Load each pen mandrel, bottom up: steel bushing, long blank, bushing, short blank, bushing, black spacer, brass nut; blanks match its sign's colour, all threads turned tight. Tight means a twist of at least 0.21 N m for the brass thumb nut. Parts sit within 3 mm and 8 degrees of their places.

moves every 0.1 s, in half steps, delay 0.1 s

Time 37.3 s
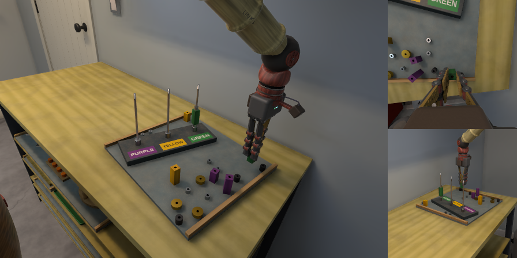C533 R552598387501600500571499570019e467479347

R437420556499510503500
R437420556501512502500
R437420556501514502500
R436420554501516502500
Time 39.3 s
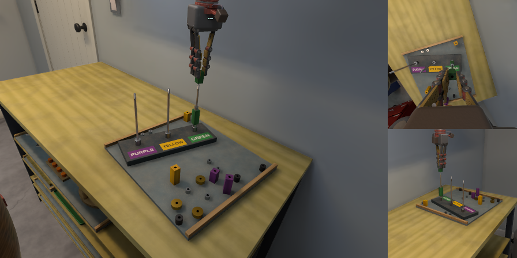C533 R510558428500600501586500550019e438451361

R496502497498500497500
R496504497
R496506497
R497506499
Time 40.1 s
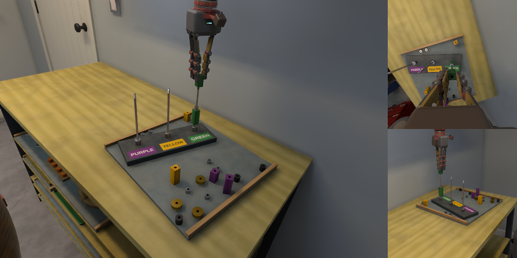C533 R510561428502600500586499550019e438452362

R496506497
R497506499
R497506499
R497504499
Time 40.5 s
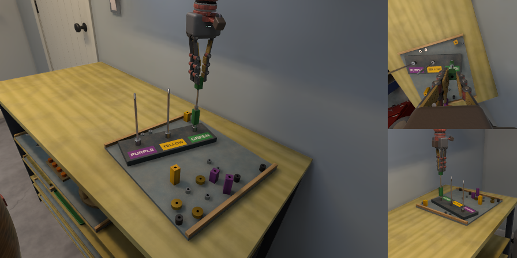C533 R510563428502600500586499550019e438453362

hold
hold
R496502497
R495500498
R494500497
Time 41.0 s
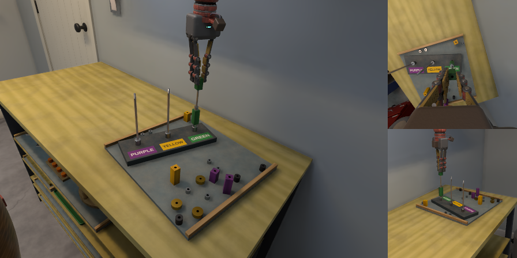C533 R510563428502600500586499550019e438453362

hold
R493500495
R494498497
hold
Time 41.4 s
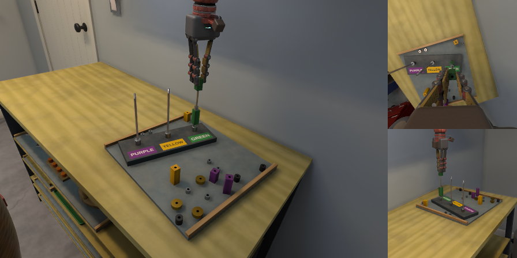C533 R510564428502600500586498550019e438452362

hold
R496512497
R499528498
R499548498
R497558499
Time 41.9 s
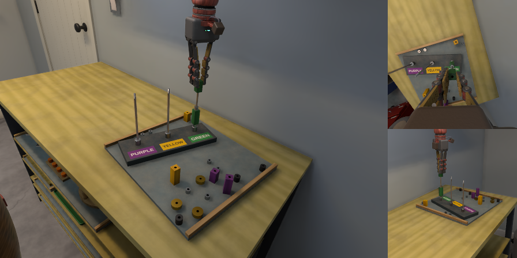C533 R510567428502600500586498550019e439454362

R497552499
R497538499
R496522497500500500500
R496512497500500500510
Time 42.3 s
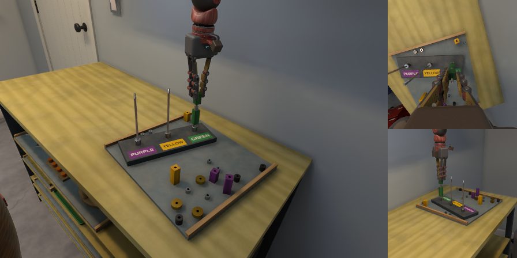C533 R510577428501600500586499550019e441459364

R496504497
hold
hold
hold
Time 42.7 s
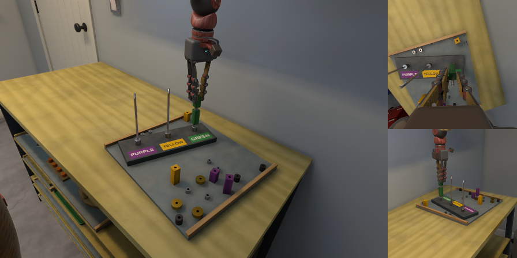C533 R510580428501600500586499550023e441460365

hold
hold
hold
R507494484
R517492465
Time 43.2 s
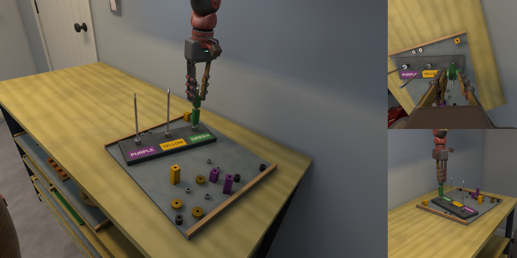C533 R510580428501600500586499550029e441460365

R531490440
R537492422500500500494
R539510410
R533534404
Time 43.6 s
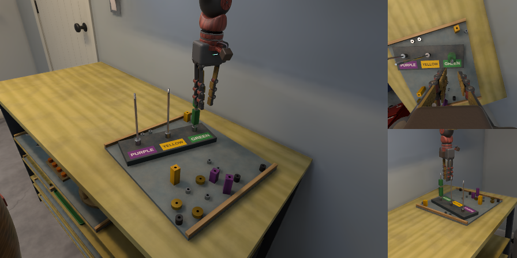C533 R517579416501600500586499551029e444458359

R524558407
R514566414500502500500
R507574430
R502574446
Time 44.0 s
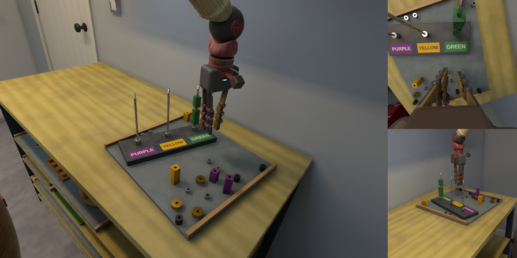C533 R522591397500600500587500550023e450459352

R499568466
R498556480
R498538492
R496522497
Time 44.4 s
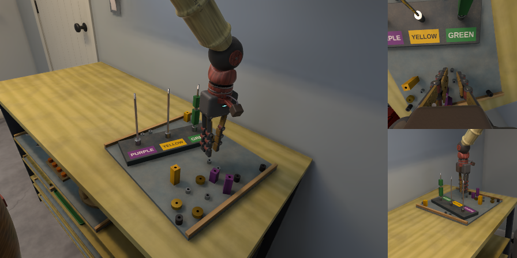C533 R523605391500600500587500550023e454466350

R496508497
hold
hold
R497496499
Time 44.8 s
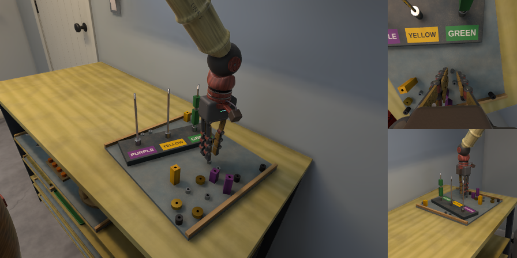C533 R523607391501600500587500550023e455468351

hold
R498502501
R498514501501498502500
R497524499
R497528499
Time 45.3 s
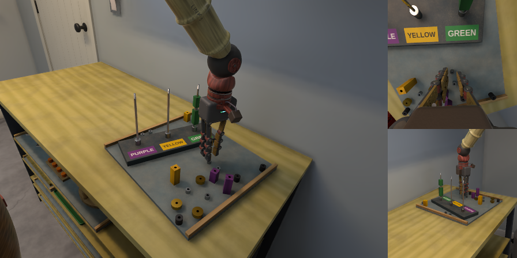C533 R523609391500600500586500550023e456469351

R497522499502500499485
R497514499
R497506499
hold
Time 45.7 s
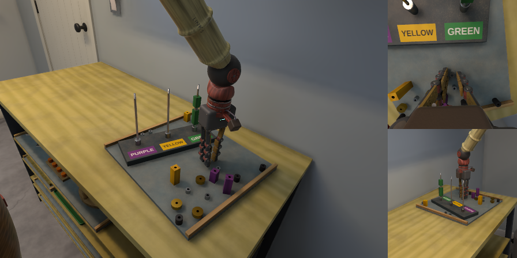C533 R523614391500600501586500551023e457472352

hold
hold
hold
hold
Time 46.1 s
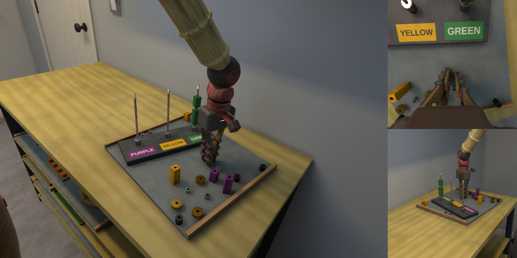C533 R523615391500600501586500551011e457473352

hold
R497472502
R495446507
R492412523
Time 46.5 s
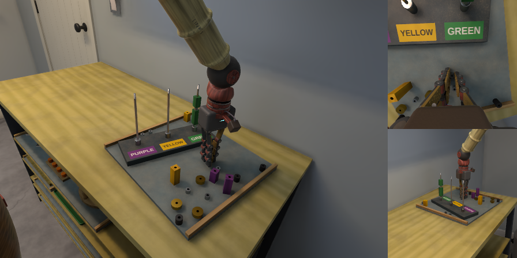C533 R523614391500600501586500551010e457472352

R484398534
R482388546
R482390549498500501500
R482392554
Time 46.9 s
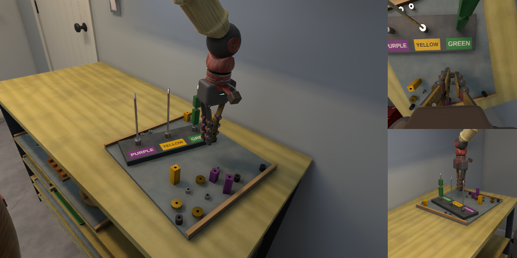C533 R521595398501600501586499551010e450461352

R482394554
R480396555
R478402556500502500500
R473422563
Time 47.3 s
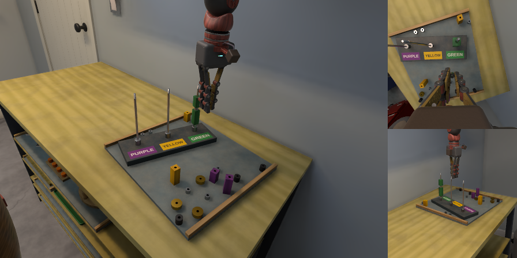C533 R517574409501600500586499550010e443453353

R473446570
R473474570
R478494560
R484502541
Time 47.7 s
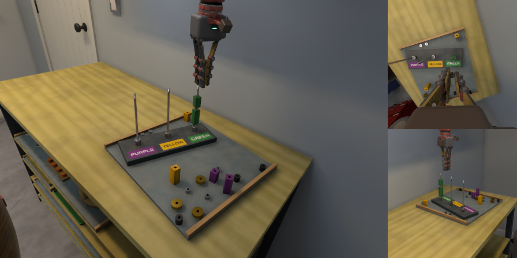C533 R512562422501600500587499550010e439451359

R488500523
R492500507
R496496500
hold
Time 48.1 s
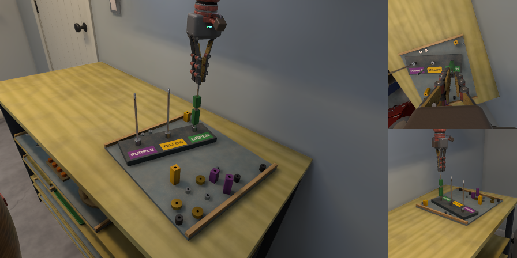C533 R510563428500600500587500550010e439453362

hold
hold
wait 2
R497498499
R497502499
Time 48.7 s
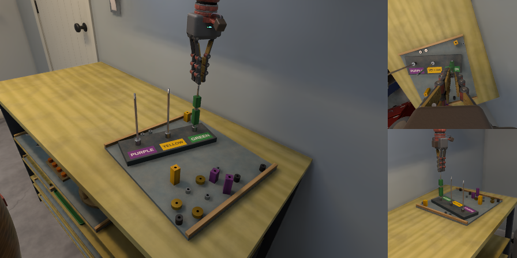C533 R510563428500600500587500550010e439453362

R497506499
R497506499
R497506499
R496506497
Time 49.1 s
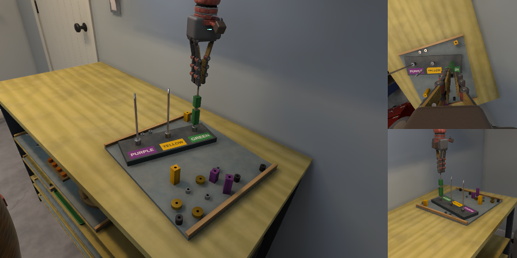C533 R510565429500600500587500550010e439454362

R496506497
R497506499
R497506499
R497508499
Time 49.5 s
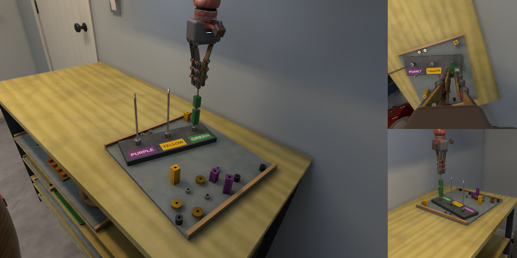C533 R510567429500600500587500550010e439455363

R496506497
R496506497
R496504497
hold
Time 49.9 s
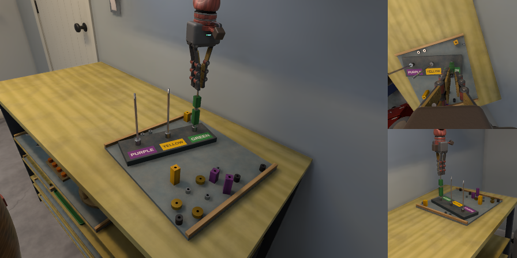C533 R510568429501600500587499550010e440455363

hold
R498502497
R497502495
R496500493
R495500491
R496498493
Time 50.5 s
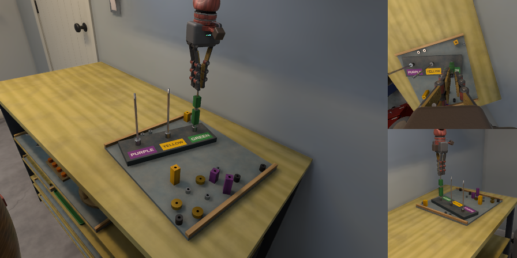C533 R510569428500600500587499550010e440455363

hold
hold
R498508497
R497518499
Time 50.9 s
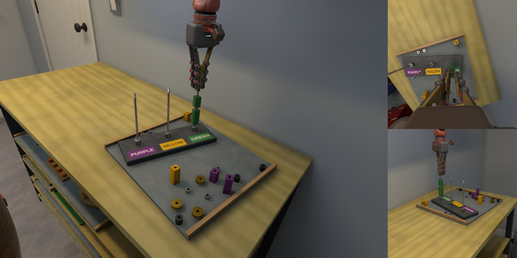C533 R510569428501600501587499550010e439455362

R497524499
R497522499
R497516499
R497510499499500498512
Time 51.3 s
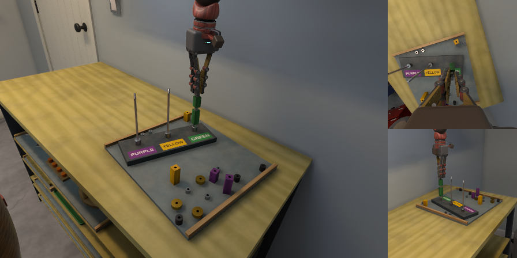C533 R510574428500600500587500550010e441457364

hold
hold
hold
hold
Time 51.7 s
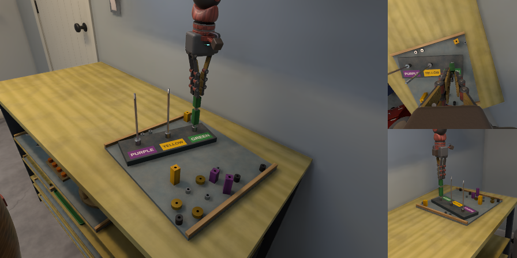C533 R510575428501600500587499550012e441458364

hold
hold
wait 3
R506494483
R517492465
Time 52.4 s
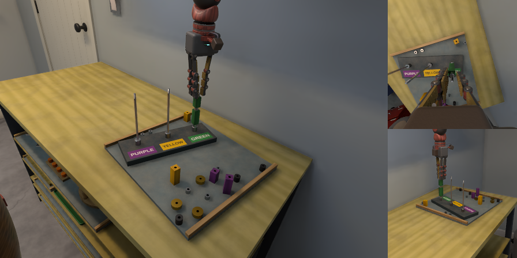C533 R510575428501600500587499550023e441458364

R532490443
R544492430500500500504
R559508426
R571528431
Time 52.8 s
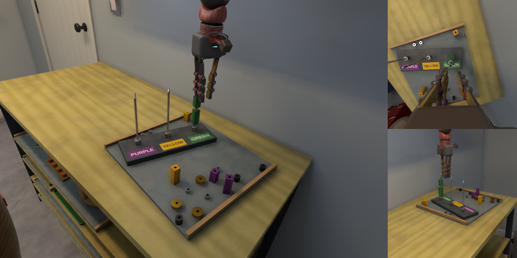C533 R516574419501600500587499550023e444456359

R578544438
R581548444500500500500
R582548445
R580548446
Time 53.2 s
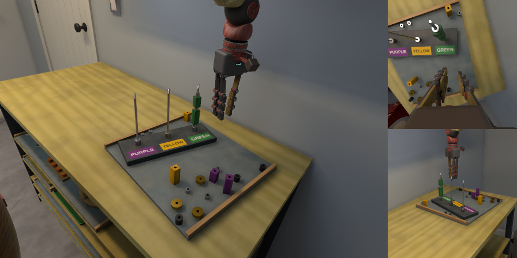C533 R532582406500600500587500550027e454465354

R580548446
R578550447
R578548450
R571548454
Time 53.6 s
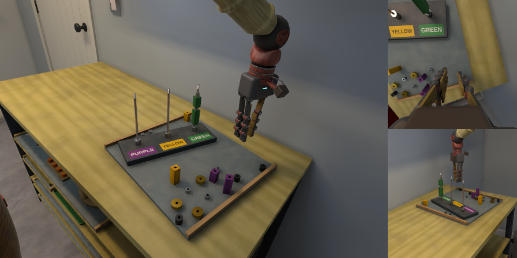C533 R550593396500600500587500550027e465479350

R558542463
R540538473
R522528486501498497500
R509520491
